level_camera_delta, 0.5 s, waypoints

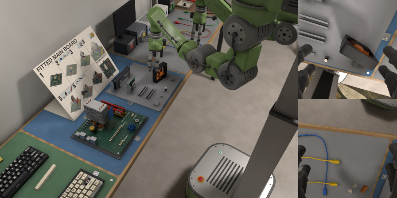R 264 771 1323, 0 100 0, -32 0 -95, 126, tips 18 -74 147, 18 74 147, -18 74 147, -18 -74 147. L 22 795 1111, 0 100 1, 20 0 98, 111, tips 18 64 147, 18 -63 146, -18 -63 147, -18 63 147. Base. Camera 930, -1 69 72, 100 2 0

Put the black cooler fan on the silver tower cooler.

R500500500 L512515537499561500501t500500500i500499500m500499500r500499500
